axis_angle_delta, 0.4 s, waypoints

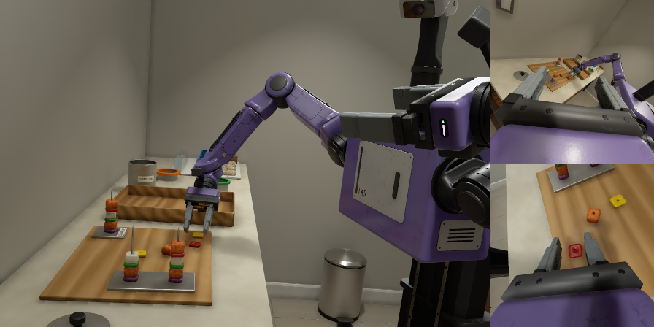R 472 -328 67, 28 69 -67, 92 -38 0, 44. L 400 359 459, 34 -94 -9, -88 -35 33, 94. Base. Camera 711 815 481, -30 -94 -19, -95 29 8

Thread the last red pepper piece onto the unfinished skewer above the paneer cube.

right position: 0.0 -0.1 -3.4; rotation: 0.20 0.30 -0.93 0.3; gripper: 3.4
left position: 0.0 0.0 0.0
base: 0.0 0.0 0.0
